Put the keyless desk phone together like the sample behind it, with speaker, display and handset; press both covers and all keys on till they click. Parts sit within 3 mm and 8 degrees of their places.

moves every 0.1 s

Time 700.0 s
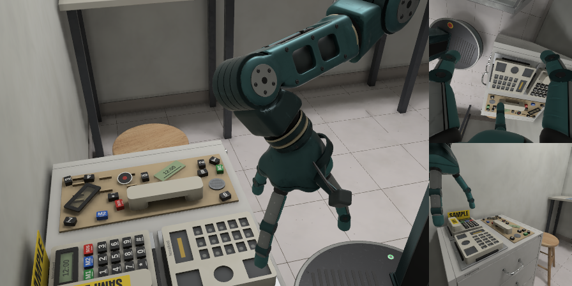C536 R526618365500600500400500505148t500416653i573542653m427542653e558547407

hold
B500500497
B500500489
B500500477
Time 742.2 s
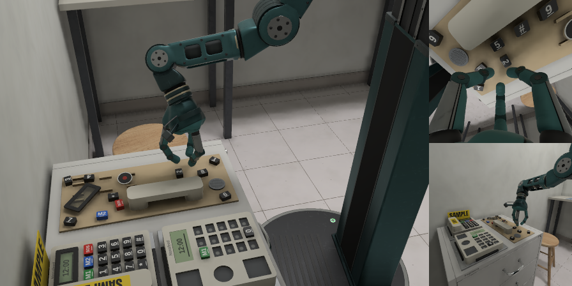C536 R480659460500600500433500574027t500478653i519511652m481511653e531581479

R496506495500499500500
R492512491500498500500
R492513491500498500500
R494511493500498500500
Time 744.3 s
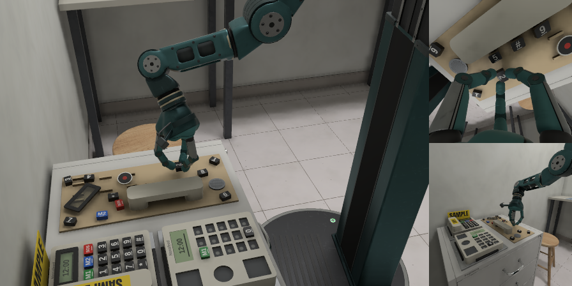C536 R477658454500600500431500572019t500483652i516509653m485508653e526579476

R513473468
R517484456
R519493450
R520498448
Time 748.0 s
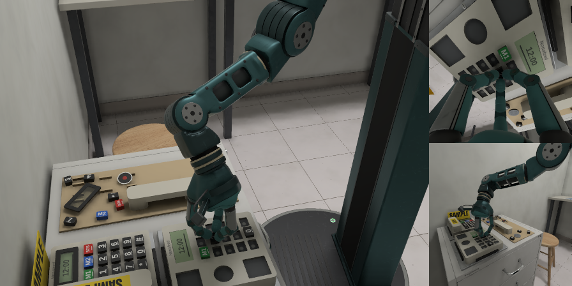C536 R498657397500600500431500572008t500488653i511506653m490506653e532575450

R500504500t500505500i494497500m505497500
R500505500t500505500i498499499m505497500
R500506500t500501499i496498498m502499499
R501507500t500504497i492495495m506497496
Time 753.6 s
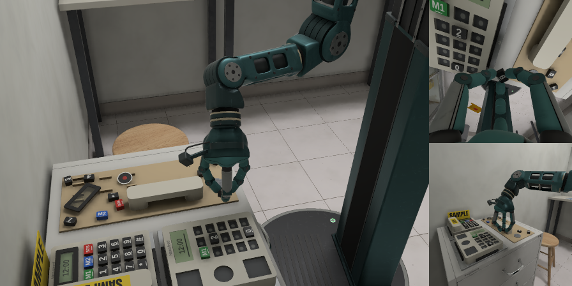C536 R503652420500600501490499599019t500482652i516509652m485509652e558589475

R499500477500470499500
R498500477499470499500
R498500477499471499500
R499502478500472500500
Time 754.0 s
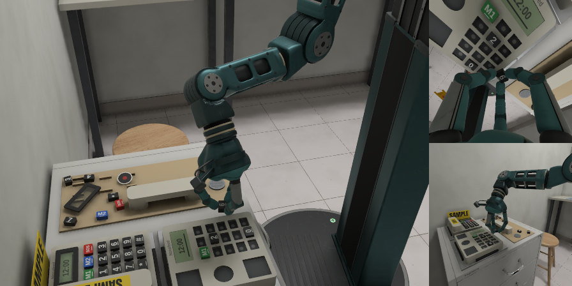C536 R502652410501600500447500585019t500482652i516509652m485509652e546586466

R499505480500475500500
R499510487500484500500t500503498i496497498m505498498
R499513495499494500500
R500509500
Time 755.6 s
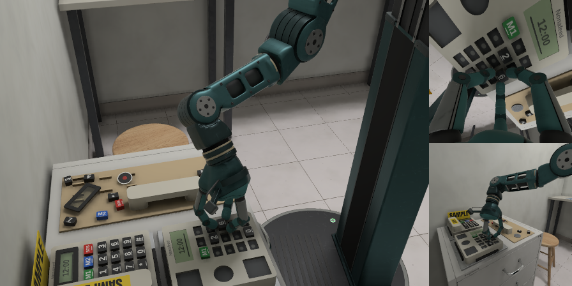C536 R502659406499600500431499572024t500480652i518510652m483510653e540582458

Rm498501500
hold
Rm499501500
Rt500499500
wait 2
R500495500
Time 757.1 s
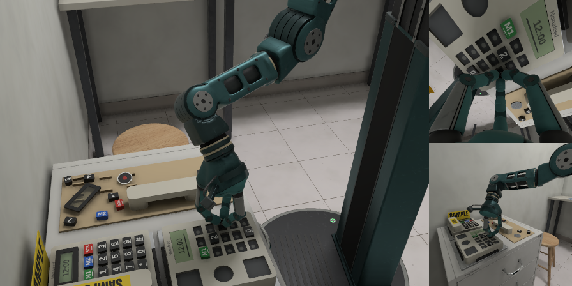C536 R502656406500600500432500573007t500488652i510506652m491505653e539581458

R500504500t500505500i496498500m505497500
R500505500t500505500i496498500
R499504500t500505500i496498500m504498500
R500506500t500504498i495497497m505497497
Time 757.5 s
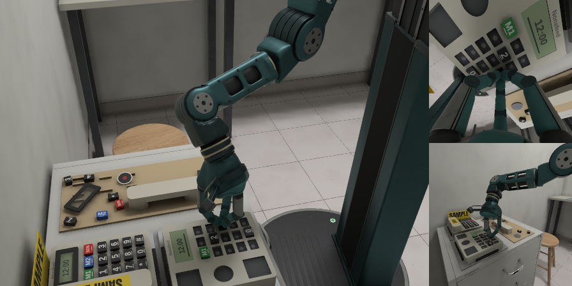C536 R502657406500600500432500573000t500492653i507504653m493504653e539581458

R500508500t500507496i491495495m510494495
Rt500508496i491495495
hold
Rt500507497
hold
R500506500m509495495
R500499500t500502498i497498497m504498497
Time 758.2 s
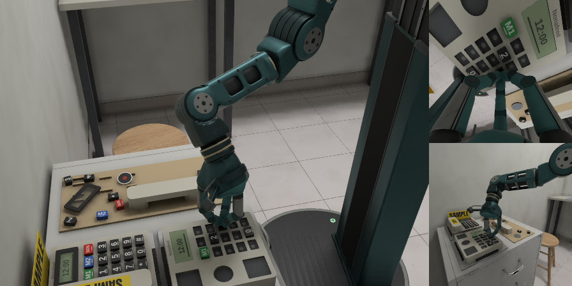C536 R502657406500600500432500573000t500493653i507504653m494504653e539581458

R500491501500498500500t500493499i505503499m494503499
R498484506500490500500t500487500i511507500m488507500
R496483513500480500500t500488500i511506500m488507500
R495489517500473500500
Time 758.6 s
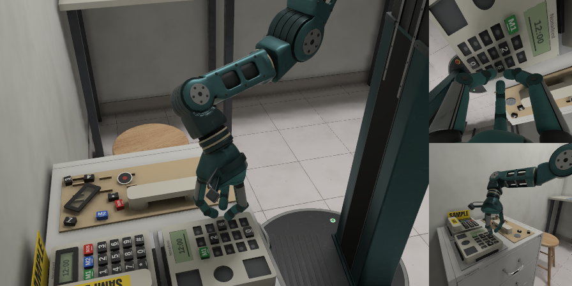C536 R501652408500600500421500561019t500481653i515509652m485509652e539581459

R493497518500470501500t500497500
R488501515499469503500
R482501511498470506500
R478501508497471510500
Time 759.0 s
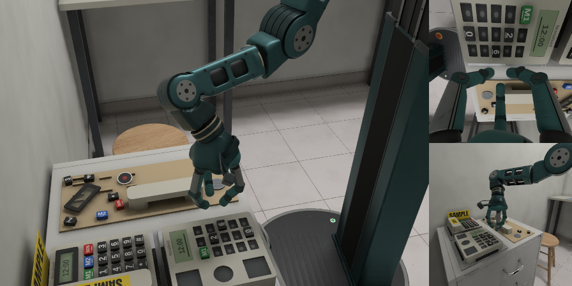C536 R497651415496600498403497525027t500478652i518511652m481511652e534579458

R476501506496471512500
R477500506498470512500
R481500508500470511500
R485501510501470509500
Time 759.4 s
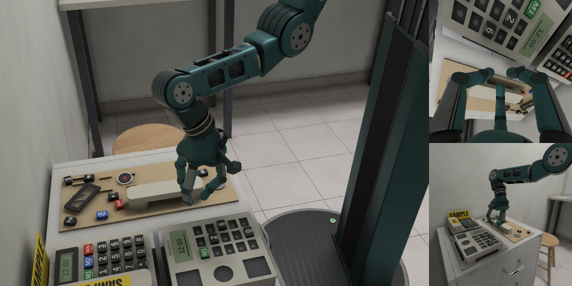C536 R486652418481597488405479476027t500478653i518511652m481511652e533578457

R488501512503469508500
R491500514505469506500
R494499515506469505500
R496499518506469504500
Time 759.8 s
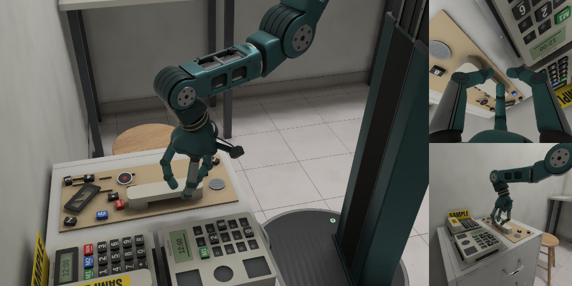C536 R481652424478596484430474434027t500478653i518511652m481511652e535580459

R498500520507470503500
R501499523509470501500
R505499526510470499500
R510499529511470496500
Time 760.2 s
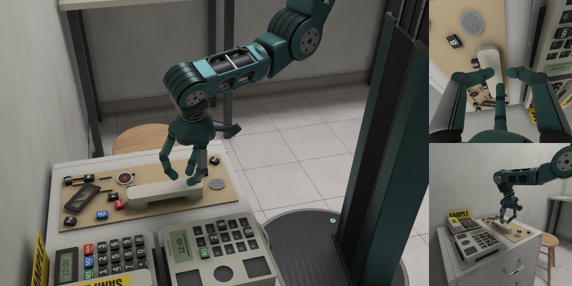C536 R482651433483598487462481409027t500478653i518511652m481511652e540583462

R514500533511471494500
R516500535510471493500
R515502534509471493500
R508509528506472495500
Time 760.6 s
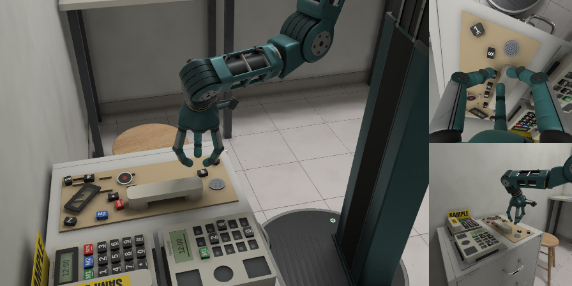C536 R489651450498600498510498401027t500478653i518511652m481511652e548586469

R501517520503474498500
R499519510501484500500
R499517504500493500500
R499510501
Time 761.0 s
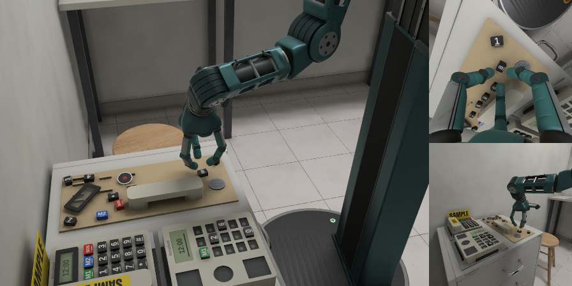C536 R489659456500600500536500407027t500478653i518511652m481511652e551588472

hold
hold
hold
R503508499
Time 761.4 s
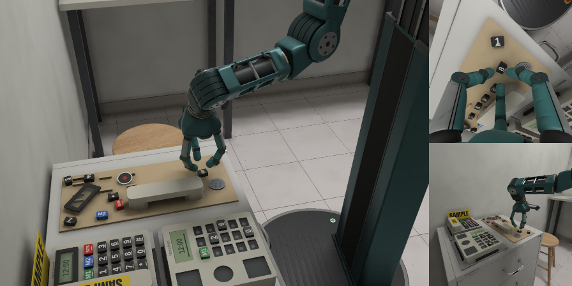C536 R489660456500600500536500407027t500478653i518511652m481511652e551588472

R505516499
R503517499
R501513499
hold
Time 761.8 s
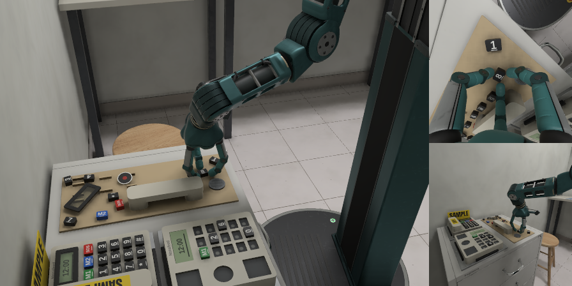C536 R491667455500600500536500407027t500478653i518511652m481511652e551588471

hold
R500500501
Rt500503500i498499500m502499500
Rt500505500i497498500m504498500
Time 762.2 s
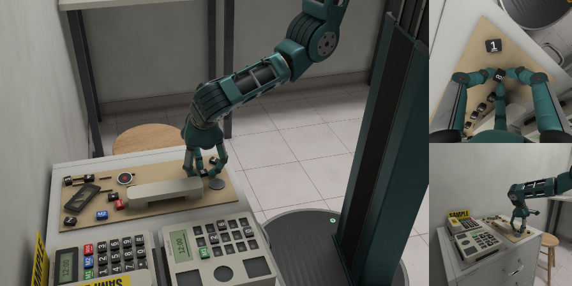C536 R491667455500600500536500407025t500480653i518510652m482511652e551588471

Rt500505500i497498500m504498500
Rt500505500i496498500m504498500
Rt500502499i498499499m502499499
Rt500505497i494497497m506496497
Rt500506497i493496496m507496496
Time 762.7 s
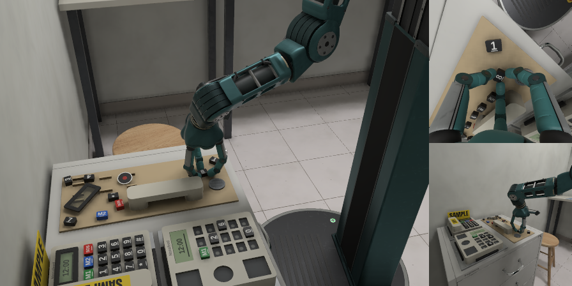C536 R491667455500600500536500407020t500482653i516509652m484509653e551588471

hold
hold
R500491499i494497497
R501481497500498500500
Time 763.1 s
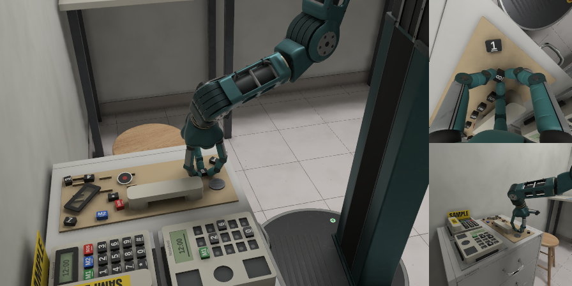C536 R491665455500600500536500407019t500483652i516509652m484509652e551588471

R504471488500491500500
R508466477500483500500
R513475466500475500500
R516488458500469500500
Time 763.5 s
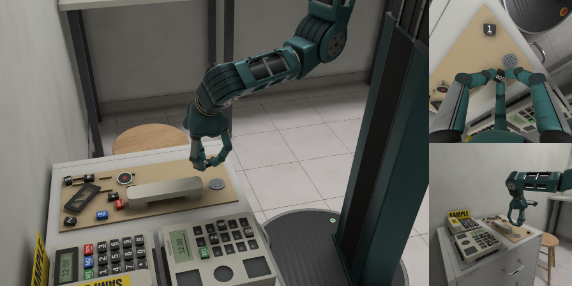C536 R494653446500600500557500418019t500483652i516509652m484509652e556589472

R516496455500467500500
R516499455500467499500
R516500455499467499500
R516501456499467500500
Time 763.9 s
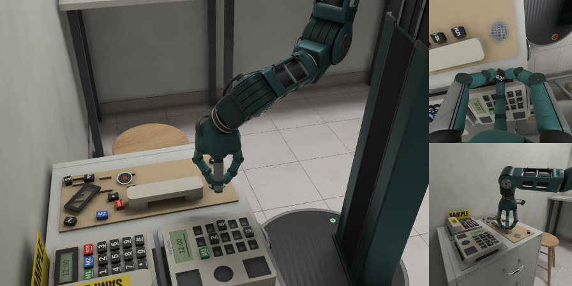C536 R501652426500600501590500456019t500483652i516509652m484509652e558589469

R516500455499467500500
R516500455499468500500
R516502457499469499500
R514504462499472499500
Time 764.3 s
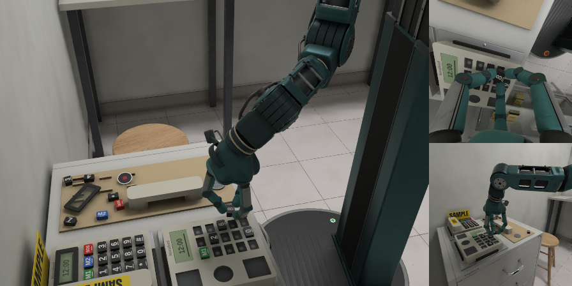C536 R507652406500600501600500504019t500483652i516509652m484509652e558587463

R508510476499482500500
R503514491499493500500
R501510499499498500500
hold
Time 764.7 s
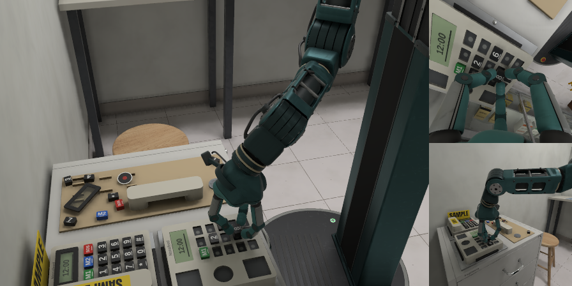C536 R510657399500600500598500522019t500483652i516509652m484509652e557587460

hold
hold
R500503501500500501500
R500505501500500502500
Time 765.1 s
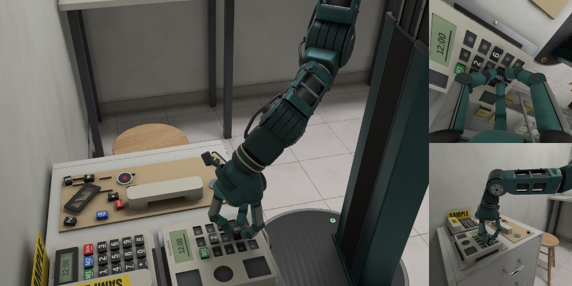C536 R510657399499600500598501522019t500483652i516509652m484509652e558587461

R501505500
R501503500t500504498i496497498m504497498
R500502500t500501499i499499499m501499499
Rt500499500i501500500m499500500
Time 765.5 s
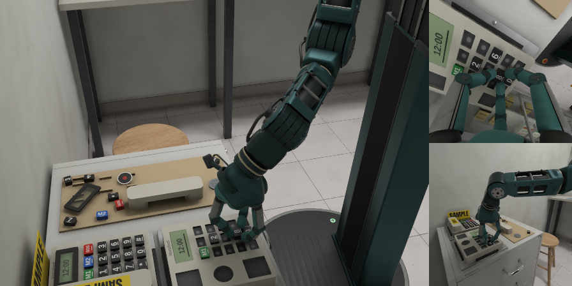C536 R510659399498600500598502522020t500482652i516509652m484509652e558587461

Rt500499500i501501500
Rt500498500i502501500m498501500
Rt500498500i502501500m498501500
Rt500498500i502501500m498501500
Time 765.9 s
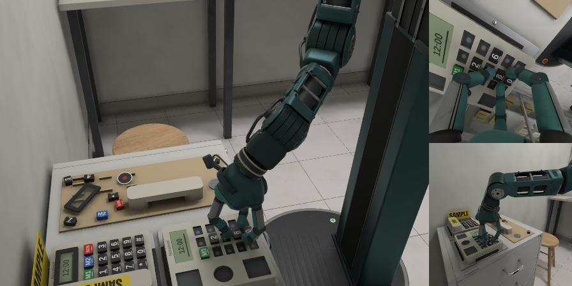C536 R510659399498600500598502522026t500479653i519511652m481511652e558587461

Rt500498500
Rt500498500
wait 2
R500495500i501500501
R500491500t500503500i499499501m502499500
